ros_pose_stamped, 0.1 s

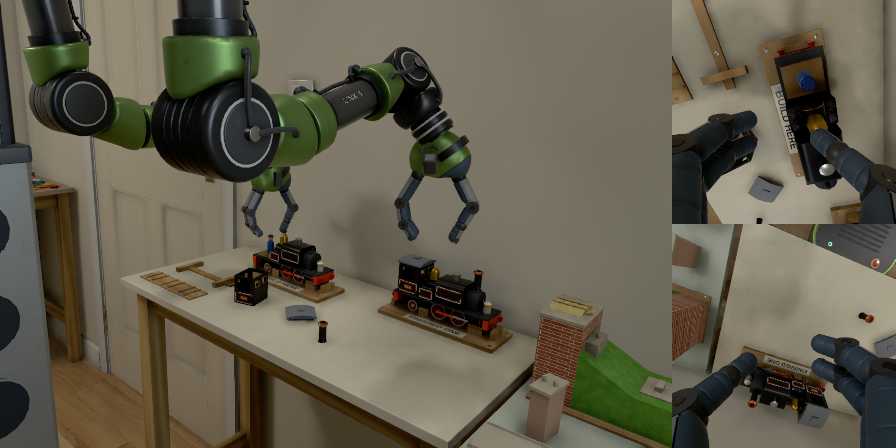R 454 -277 235, 0 0 -100, -42 91 0, 46, tips 0 -32 145, 12 31 147, -12 31 147. L 542 186 130, -1 0 -100, 94 -34 -1, 46, tips 0 32 145, 12 -31 146, -12 -31 146. Base. Camera -269 -682 452, 74 62 -25, 65 -76 4
right_pose: {position: {x: 0.4542, y: -0.2774, z: 0.2350}, orientation: {x: -0.216, y: 0.976, z: -0.001, w: 0.000}}
right_gripper: {position: 0.0464}
right_thumb: {thumb_x: 0.0000, thumb_y: -0.0321, thumb_z: 0.1455}
right_index: {index_x: 0.0115, index_y: 0.0315, index_z: 0.1468}
right_middle: {middle_x: -0.0115, middle_y: 0.0314, middle_z: 0.1467}
left_pose: {position: {x: 0.5423, y: 0.1863, z: 0.1298}, orientation: {x: -0.818, y: -0.575, z: 0.002, w: 0.004}}
left_gripper: {position: 0.0455}
left_thumb: {thumb_x: 0.0000, thumb_y: 0.0317, thumb_z: 0.1452}
left_index: {index_x: 0.0115, index_y: -0.0311, index_z: 0.1460}
left_middle: {middle_x: -0.0115, middle_y: -0.0308, middle_z: 0.1463}
base: {forward: 0.0000, left: 0.0000, turn_left: 0.000}

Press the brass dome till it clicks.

right_pose: {position: {x: 0.4546, y: -0.2774, z: 0.2348}, orientation: {x: -0.216, y: 0.976, z: -0.001, w: 0.000}}
right_gripper: {position: 0.0461}
right_thumb: {thumb_x: 0.0000, thumb_y: -0.0314, thumb_z: 0.1454}
right_index: {index_x: 0.0115, index_y: 0.0317, index_z: 0.1467}
right_middle: {middle_x: -0.0115, middle_y: 0.0316, middle_z: 0.1466}
left_pose: {position: {x: 0.5423, y: 0.1861, z: 0.1201}, orientation: {x: -0.818, y: -0.576, z: 0.002, w: 0.004}}
left_gripper: {position: 0.0457}
left_thumb: {thumb_x: 0.0000, thumb_y: 0.0310, thumb_z: 0.1452}
left_index: {index_x: 0.0115, index_y: -0.0312, index_z: 0.1460}
left_middle: {middle_x: -0.0115, middle_y: -0.0309, middle_z: 0.1462}
base: {forward: 0.0001, left: 0.0001, turn_left: 0.000}
